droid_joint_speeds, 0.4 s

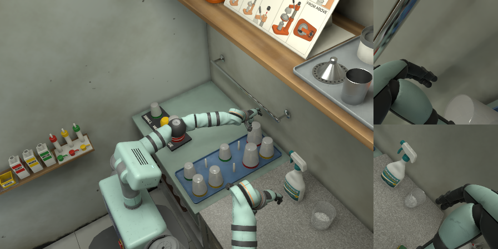R joints 111 95 -56 112 139 -116 85, 410 -298 439, 0 0 -100, 100 0 0, 81, tips 13 -10 103, 18 89 104, 3 90 105. L joints 91 35 -81 39 66 -53 73, 786 246 169, 30 9 -95, -91 -27 -31, 78, tips 12 6 104, 18 -85 106, 3 -84 105. Torso joints 254. Base. Camera 5 -737 1478, 26 64 -72, 87 -48 -12

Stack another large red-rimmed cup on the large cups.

[0.00, 0.00, 0.00, 0.00, 0.00, 0.00, 0.00, 0.00, 0.000, 0.000, 0.000, 0.000, 0.000, 0.000, 0.000, 0.000, 0.000, 0.00, 0.03, 0.00, 0.05, -0.01, -0.01, 0.03, 0.03, 0.000, 0.000, 0.000, 0.000, 0.000, 0.000, 0.000, 0.000, 0.000, 0.000, 0.000, 0.000, 0.000]
